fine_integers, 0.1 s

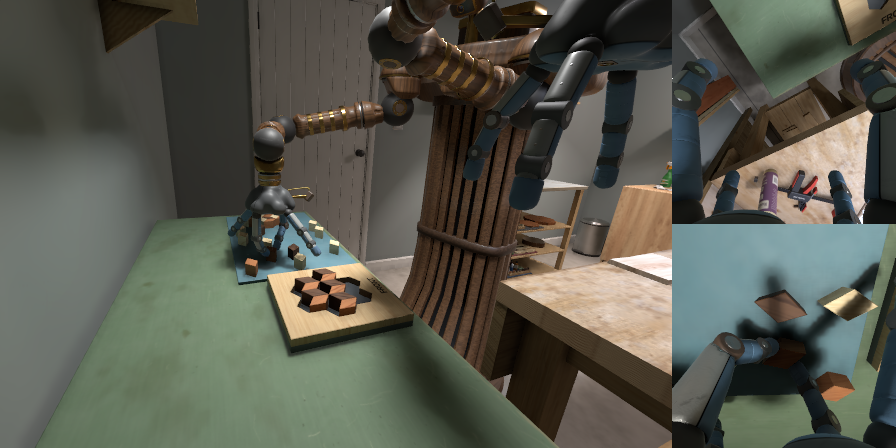R 675 -117 47, 0 0 -100, 88 47 0, 26, tips 0 -23 179, 146 0 158, 0 23 179, -145 0 158. L 633 528 335, 0 0 -100, 0 -100 0, 195, tips 0 110 179, 110 0 179, 0 -110 179, -110 0 179. Base. Camera 1018 635 377, -58 -76 -30, -80 59 4
67472,-11717,4654,-16122,-26941,40,2597,0,-2265,17914,14572,2,15773,-45,2292,17944,-14532,2,15810,63280,52796,33460,-31406,4,33,19540,0,10978,17881,10983,0,17879,0,-10986,17877,-10984,0,17878,0,0,0

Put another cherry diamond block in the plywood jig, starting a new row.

67480,-11728,4962,-16121,-26940,42,2272,0,-2206,17778,13972,2,16273,-44,2033,17715,-14032,2,16210,63291,52809,33447,-31406,5,19,19540,0,10979,17881,10986,0,17877,0,-10986,17877,-10986,0,17877,3,-3,0
